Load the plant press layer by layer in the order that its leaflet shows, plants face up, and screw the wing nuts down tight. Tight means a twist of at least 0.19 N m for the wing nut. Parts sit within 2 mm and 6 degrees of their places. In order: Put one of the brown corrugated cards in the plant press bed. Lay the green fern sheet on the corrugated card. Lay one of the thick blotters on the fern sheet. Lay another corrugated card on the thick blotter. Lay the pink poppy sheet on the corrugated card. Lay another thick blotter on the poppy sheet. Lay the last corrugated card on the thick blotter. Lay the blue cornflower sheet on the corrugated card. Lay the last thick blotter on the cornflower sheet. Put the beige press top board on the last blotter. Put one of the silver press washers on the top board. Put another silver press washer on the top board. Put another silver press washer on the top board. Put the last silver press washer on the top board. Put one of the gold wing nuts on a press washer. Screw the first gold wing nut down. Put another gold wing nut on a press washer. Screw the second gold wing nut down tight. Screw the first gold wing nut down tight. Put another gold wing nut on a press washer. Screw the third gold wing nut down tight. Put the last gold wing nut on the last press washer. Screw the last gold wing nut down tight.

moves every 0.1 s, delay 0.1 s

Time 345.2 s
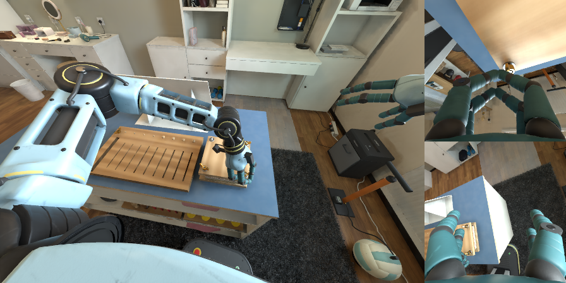C551 R603561328488582557588535467112t519434631i519566631m481566631r481434631e624547228 L525612304533591476560500580000t518509627i519500625m481495627r481505627e433544316 E517550

L514502526t500484491i500521484m500525481r500475481
L517502518t500490495i500513491m500517488r500483488
L513501510t500497499i500505497m500508495r500492495
L506500503t500503502i500496502m500499500r500501500
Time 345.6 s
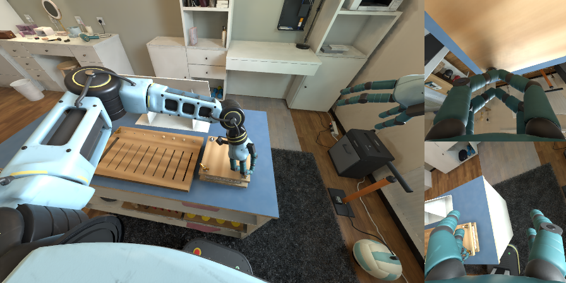C551 R603561328488582557588535467112t519434631i519566631m481566631r481434631e624547228 L530613311532592476560500580000t518510628i519499626m481494627r481506627e437546317 E517550

Lt500506502i500492503m500495502r500505502
Lt500505502i500493503r500505502
Lt500497499i500503499m500504498r500496498
Lt500483491i500523485m500523485r500477485
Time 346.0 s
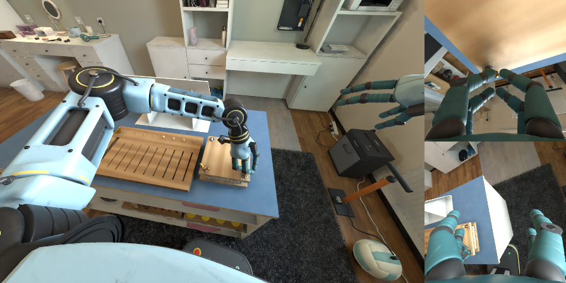C551 R603561328488582557588535467112t519434631i519566631m481566631r481434631e624547228 L530613311532592476560500580005t518514630i519493628m481492628r481509628e438546317 E517550

Lt500473483i500536470m500536470r500464470
Lm500533470r500467471
L499501499t500483490i500523482m500526480r500474480
L506501500t500489494i500516489m500519487r500482487e508496500
L515501501t500495498i500508495m500510494r500490494
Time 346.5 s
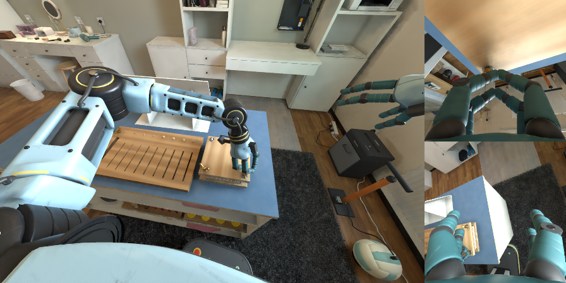C551 R603561328488582557588535467112t519434631i519566631m481566631r481434631e624547228 L531613311532592476560500580000t518509627i519499625m481495626r481506626e438546317 E517550

L518501496t500497500i500505498m500508497r500492497
L517501487t500486493i500519487m500522486r500477486
L507501477t500476484i500531473m500534471r500466471
L496500470t500476484m500535471r500465471
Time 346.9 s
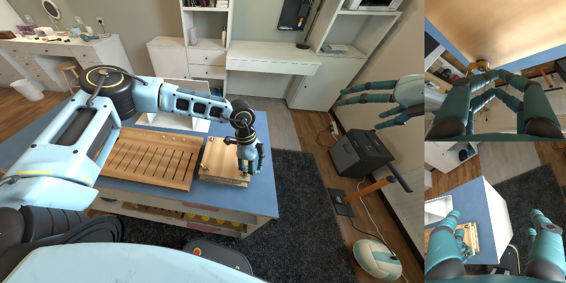C551 R603561328488582557588535467112t519434631i519566631m481566631r481434631e624547228 L536613307532592476560500580000t518509627i519500625m481496626r481505626e444545317 E517550

L485500471t500476485i500530475
L476501475t500475485i500530475m500535471r500465472
L473502485t500477486i500528477m500533473r500467474
L472502497t500482490i500522484m500527481r500473481
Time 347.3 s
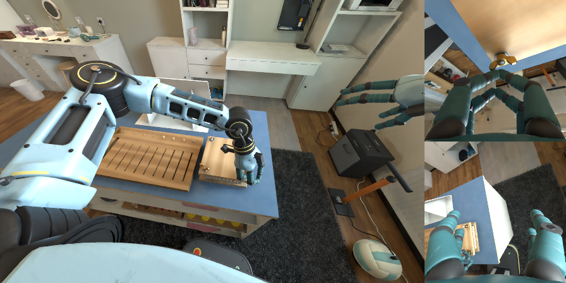C551 R603561328488582557588535467112t519434631i519566631m481566631r481434631e624547228 L530613300533592477559499580000t518509628i519501625m481496627r481505627e438543317 E517550

L478501510t500488494i500514490m500520487r500481487
L486501520t500483490i500521484m500526481r500474481
L498502526t500475484i500530474m500535470r500465470
L509502530
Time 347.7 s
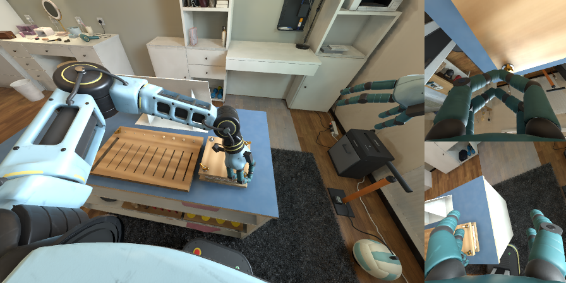C551 R603561328488582557588535467112t519434631i519566631m481566631r481434631e624547228 L525613305533591476560500580000t518509628i519500625m481495627r481505627e433544316 E517550

L517501524m500536470r500465471
L520501516i500530474
L518500507t501475484r500464470
L513500501t501476486i500529476m500534472r500466472
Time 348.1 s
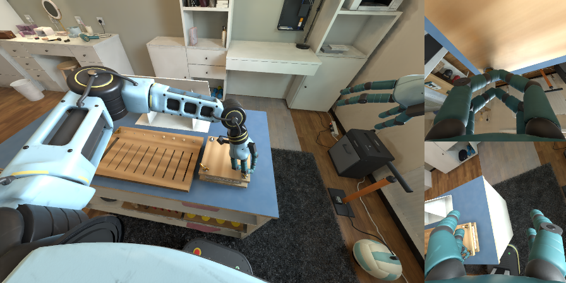C551 R603561328488582557588535467112t519434631i519566631m481566631r481434631e624547228 L532613311532592476560500580000t519509628i519501625m481496628r481505627e439546317 E517550

L507497499501499500500t500482490i500522483m500528479r500472480
L503492498500497501500t500486493i500517489m500522485r500478485
L499489498499487506500t500490495i500511492m500516489r500484489
L496490496497474512500t500501500i500495501m500501498r500499498e509476496
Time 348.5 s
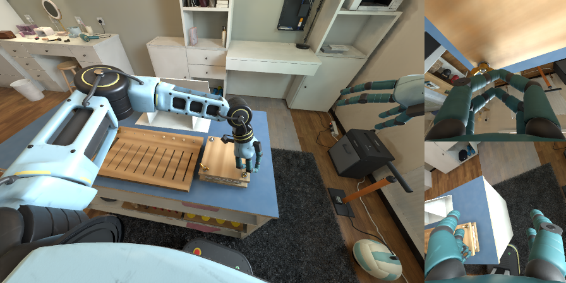C551 R603561328488582557588535467112t519434631i519566631m481566631r481434631e624547228 L533611311531592477557502582000t519510628i519500625m481495628r481505628e441545317 E517550

L494494495496460518500t500509503i500482505m500486503r500513503e515468493
L492497494497450522500t500511504i500480506m500484504r500515504
L492499493498444523500t500508502i500485504m500487503r500512503
L491500494500441523500t500502501i500493502m500494502r500505502
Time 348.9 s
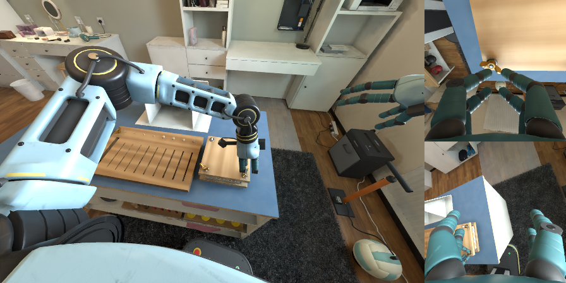C551 R603561328488582557588535467112t519434631i519566631m481566631r481434631e624547228 L531609310520597486509513599021t519520631i519483630m481482631r481518631e447534315 E517550

L491501494503442520500t500499500i500499501m500499501
L492501494505444518500t500498500m500501500r500499500
L493501495505454514500i500501500m500502500
L495500496505465510500i500502500r500498500
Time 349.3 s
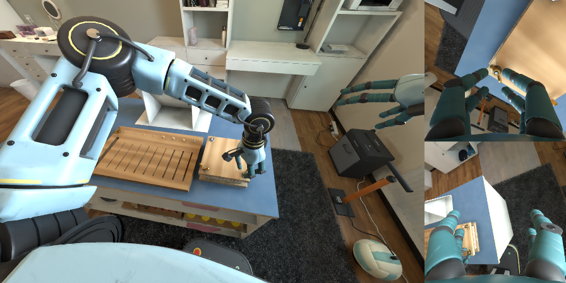C551 R603561328488582557588535467112t519434631i519566631m481566631r481434631e624547228 L528609308503600498444503583021t519518631i519481631m481481631r481519631e456525310 E517550

L496500498503479505500t500499500m500502500
Lt500499500
Lt500499500
Lr500499500
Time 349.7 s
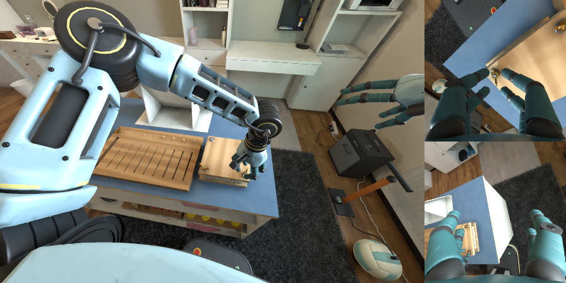C551 R602561328488582557588535467112t519434631i519566631m481566631r481434631e624547228 L527609308500600500433500574019t519517631i519483631m481483631r481517631e458522308 E517550

Lt500499500i500501500m500501500
Lr500499500
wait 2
L500504500500491500500
L501508500500483500500
L501514500500481500500
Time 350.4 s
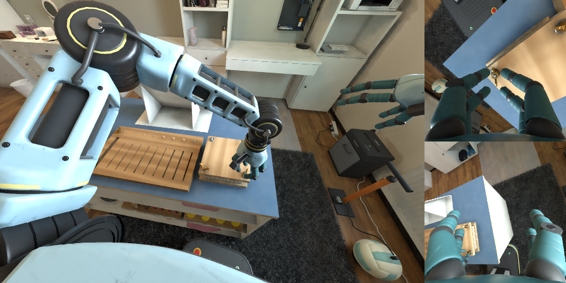C551 R603561328488582557588535467112t519434631i519566631m481566631r481434631e624547228 L528610308500600500430500572017t519516631i519484631m481484631r481516631e459523308 E517550

L500518500500485500500
L499518500500491500500
L499514499t500494500i500505500m500505500r500495500
hold
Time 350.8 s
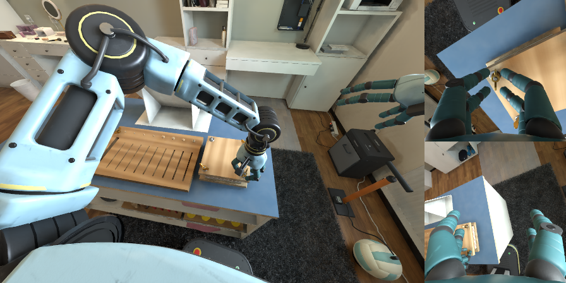C551 R603561328488582557588535467112t519434631i519566631m481566631r481434631e624547228 L528615308499600500419500559014t519515631i519485631m481485631r481515631e461524308 E517550

L499504499t500494500i500505500m500505500r500495500
Lt500494500i500505500m500506500r500495500
Lt500494500i500505500m500505500r500495500
Lt500500499i500505500m500506500r500495500
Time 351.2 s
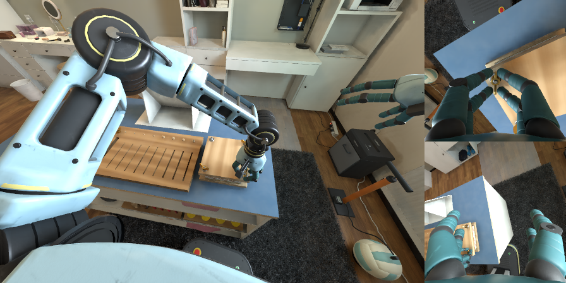C551 R603561328488582557588535467112t519434631i519566631m481566631r481434631e624547228 L528616308499600500419500559003t519509632i519490631m481490631r481510631e461524308 E517550

Lt500497499i500502499m500502499r500498499
Lt500486493i500519490m500519490r500481490
Lt500474485i500533476m500533476r500466475
Lt500469477i500541464m500541463r500458463
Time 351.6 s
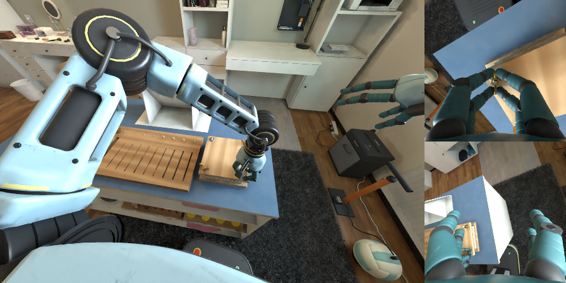C551 R603561328488582557588535467112t519434631i519566631m481566631r481434631e624547228 L528616308499600500419500559000t519506631i519493630m481494631r481507630e462524308 E517550

L499501499500502500500t500470478m500540464r500459464
L499500499500513500500t500471479r500460465
L499501499500527500500
L499501499500545500500
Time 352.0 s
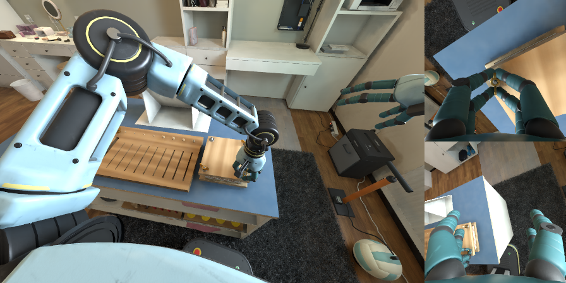C551 R603561328488582557588535467112t519434631i519566631m481566631r481434631e624547228 L528616308499600500430500572000t519506630i519493630m481494630r481507630e461525309 E517550

L499501499500560500500
L499501499500570500500
L499501499500574500500
L499501499500575500500e494511506
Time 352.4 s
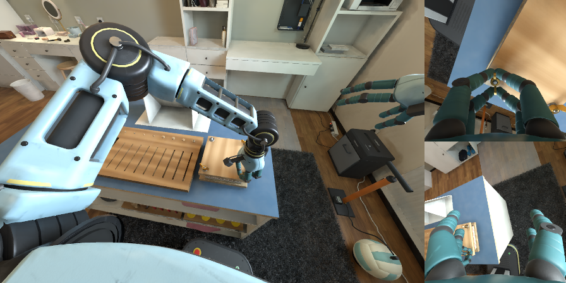C551 R603561328488582557588535467112t519434631i519566631m481566631r481434631e624547228 L528616308499600500488500599000t519506630i519493630m481494630r481507630e459530311 E517550

L499501500500575500500
L499501500500575499500
L499501500500575499500
L499501500500575499500
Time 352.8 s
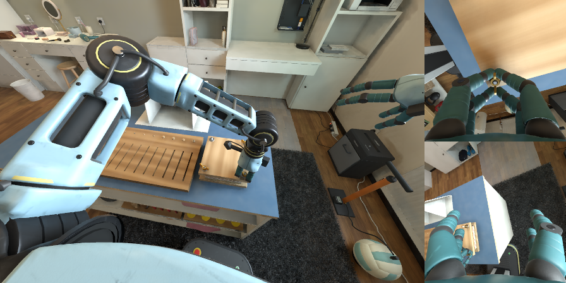C551 R603561328488582557588535467112t519434631i519566631m481566631r481434631e624547228 L528616308500600500565500576000t519505630i519493630m481494630r481507630e457534313 E517550

L499501500500575500500
L499501500500575500500e497507503
L499501500500575500500
L499501500500575499500
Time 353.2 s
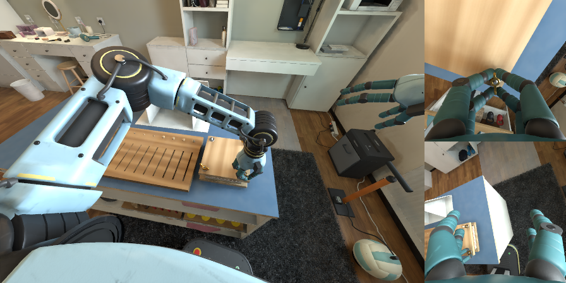C551 R603561328488582557588535467112t519434631i519566631m481566631r481434631e624547228 L528617308500600500600500492000t519505630i519493630m481494630r481507630e456537315 E517550

L499501500500575499500t500472480
L499501500500575499500
L500501500500575499500
L500501500500575500500
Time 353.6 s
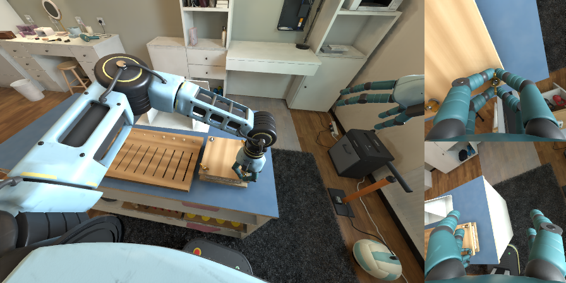C551 R603561328488582557588535467112t519434631i519566631m481566631r481434631e624547228 L528617308500600500569500428000t519505630i519493630m481494630r481507630e455541316 E517550

L500501500500574500500e499504501
L500501500500565500500
L500501500500553500500
L500501500500534500500
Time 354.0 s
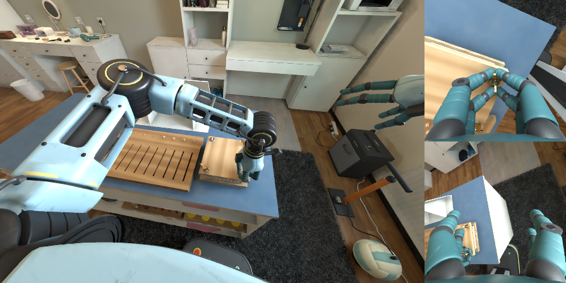C551 R603561328488582557588535467112t519434631i519566631m481566631r481434631e624547228 L528617308500600500496500400000t519505630i519493630m481494630r481507630e455543316 E517550

hold
hold
hold
hold
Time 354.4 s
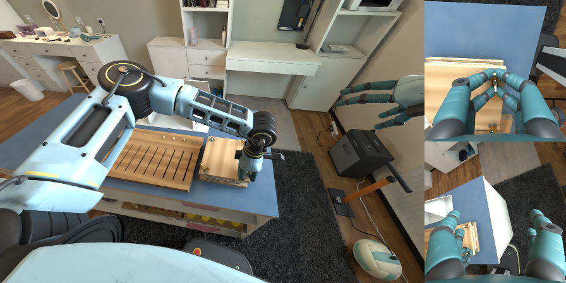C551 R603561328488582557588535467112t519434631i519566631m481566631r481434631e624547228 L528617308500600500486500401000t519505630i519493630m481494630r481507630e455543316 E517550

L500501500500515500500t499472481i500541464m500539466r500459464
L500501500500527500500
L500501500500527500500
hold
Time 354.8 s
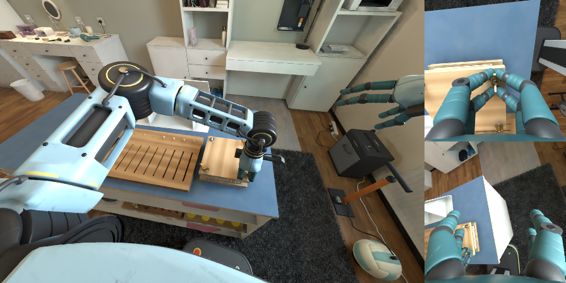C551 R603561328488582557588535467112t519434631i519566631m481566631r481434631e624547228 L528617308500600500467500406000t518506630i519493630m481494630r481507630e454544316 E517550

hold
hold
hold
L500501500500515500500
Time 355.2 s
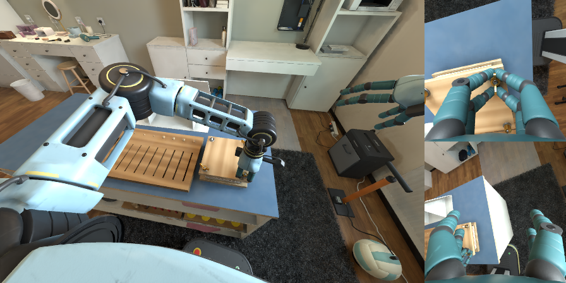C551 R603561328488582557588535467112t519434631i519566631m481566631r481434631e624547228 L528617308500600500461500408000t518506630i519493630m481494630r481507630e454544316 E517550

L500501500500527500500
L500501500500527500500
hold
hold
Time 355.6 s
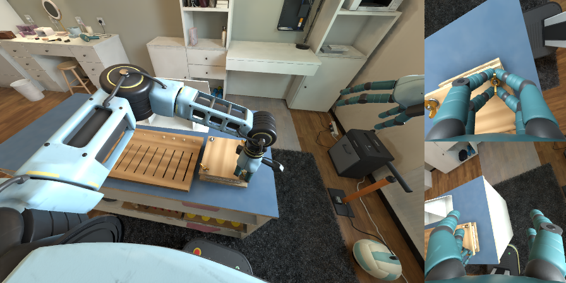C551 R603561328488582557588535467112t519434631i519566631m481566631r481434631e624547228 L528617308500600500440500420000t518506630i519493630m481494630r481507630e454545316 E517550

hold
hold
L500501500500515500500
L500501500500527500500
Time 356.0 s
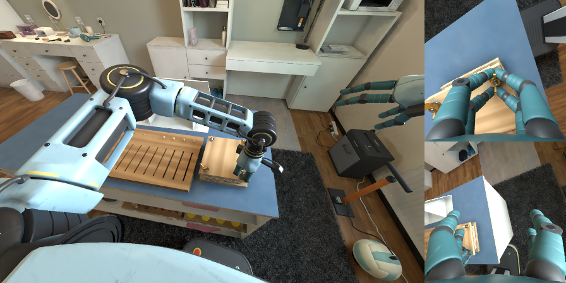C551 R603561328488582557588535467112t519434631i519566631m481566631r481434631e624547228 L528617308500600500434500425000t518506630i519493630m481494630r481507630e454545316 E517550

L500501500500527500500
hold
L500501499500507500500t500473482i500541463
hold
